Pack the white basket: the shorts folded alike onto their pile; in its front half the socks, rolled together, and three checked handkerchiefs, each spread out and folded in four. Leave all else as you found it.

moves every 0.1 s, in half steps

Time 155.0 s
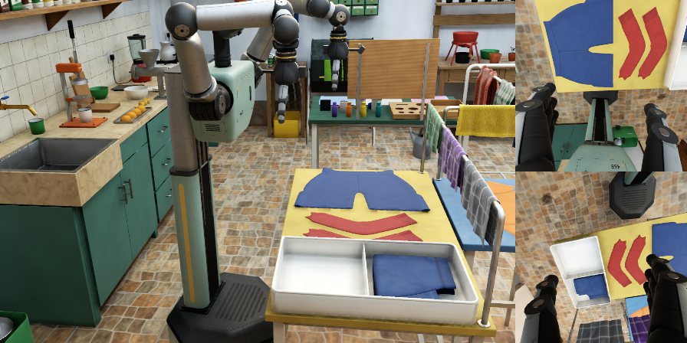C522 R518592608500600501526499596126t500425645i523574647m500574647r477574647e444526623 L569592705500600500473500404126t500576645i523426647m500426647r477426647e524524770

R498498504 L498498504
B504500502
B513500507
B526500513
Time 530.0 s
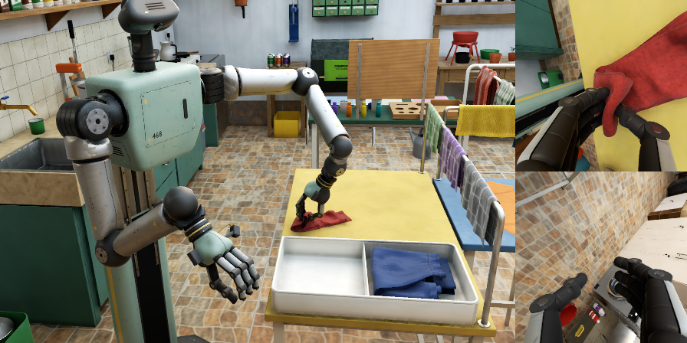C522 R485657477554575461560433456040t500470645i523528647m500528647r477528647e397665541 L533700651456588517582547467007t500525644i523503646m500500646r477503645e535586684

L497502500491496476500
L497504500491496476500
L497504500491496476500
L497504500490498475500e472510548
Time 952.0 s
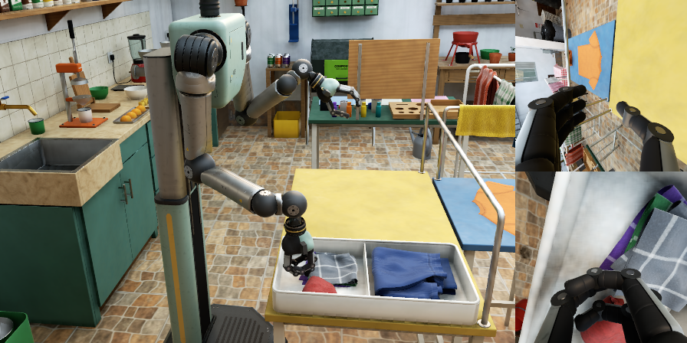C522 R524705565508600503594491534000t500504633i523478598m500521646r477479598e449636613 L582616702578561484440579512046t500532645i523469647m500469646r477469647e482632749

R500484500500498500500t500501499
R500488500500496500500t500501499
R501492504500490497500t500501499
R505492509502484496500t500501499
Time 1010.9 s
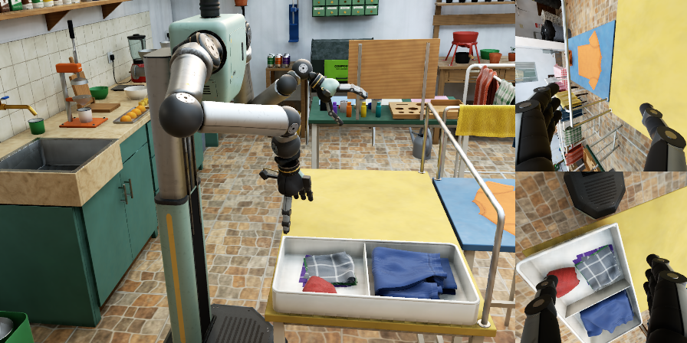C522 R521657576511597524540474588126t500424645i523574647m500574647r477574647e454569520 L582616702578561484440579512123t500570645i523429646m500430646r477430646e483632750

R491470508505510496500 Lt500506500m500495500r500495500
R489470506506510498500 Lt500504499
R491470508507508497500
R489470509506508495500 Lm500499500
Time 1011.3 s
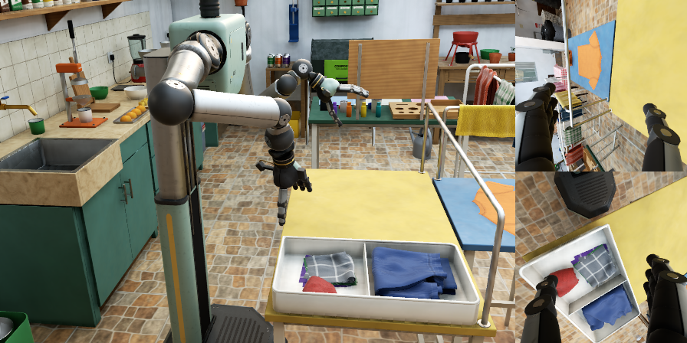C522 R519651577516595527545469584126t500424645i523574647m500574647r477574647e450561519 L582616702578561484440579512126t500574645i523426647m500427646r477426646e483632750

R489470509506510495500
R489470509507510497500 Lt500501500
R489472509506510498500
R489472509505510496500
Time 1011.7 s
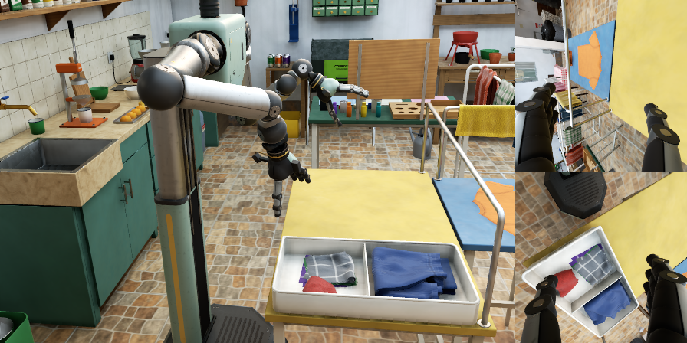C522 R517645578520593530550464579126t500424645i523574647m500574647r477574647e445552519 L582616702578561484440579512126t500576645i523426647m500426646r477426646e483632750

R489470512506510495500
R489470512507508497500
R489472512507508497500
R489474512505508496500
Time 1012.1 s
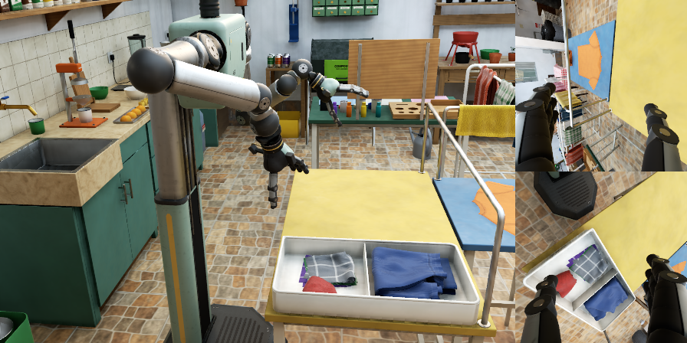C522 R515639580525591533555459573126t500424645i523574647m500574647r477574647e441543520 L582616702578561484440579512126t500576645i523426647m500426646r477426646e483632750

R493482508503506497500
hold
R498498501
hold
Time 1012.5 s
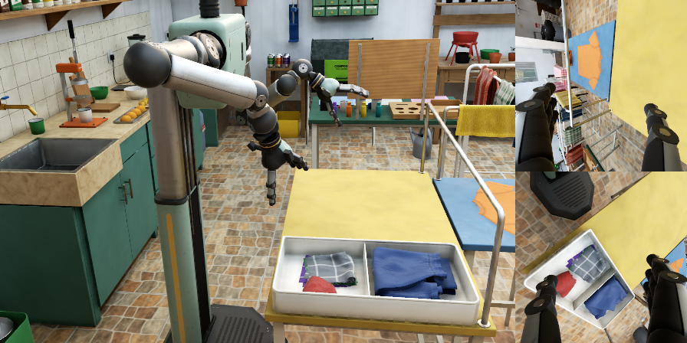C522 R515637581526591533555458572126t500424645i523574647m500574647r477574647e439540520 L582616702578561484440579512126t500576645i523426647m500426646r477426646e483632750

hold
hold
hold
R497498503
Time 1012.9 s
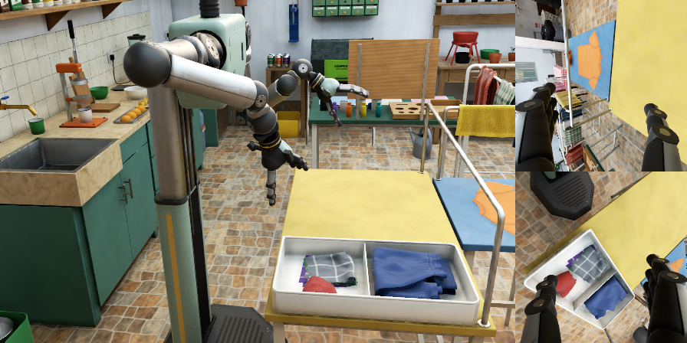C522 R515637581526591533555458572126t500424645i523574647m500574647r477574647e439540520 L582616702578561484440579512126t500576645i523426647m500426646r477426646e483632750

hold
hold
hold
hold
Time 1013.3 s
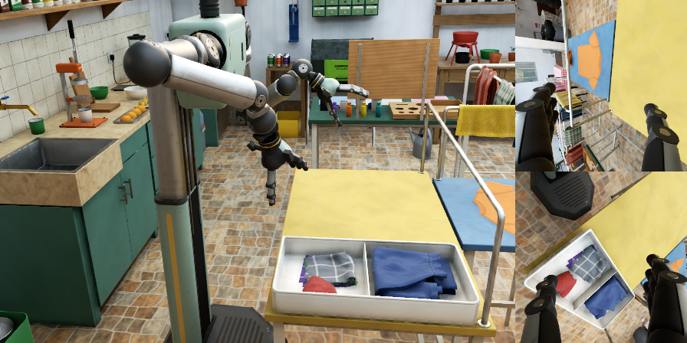C522 R515637581526591533555458572126t500424645i523574647m500574647r477574647e439539520 L582616702578561484440579512126t500576645i523426647m500426646r477426646e483632750

done
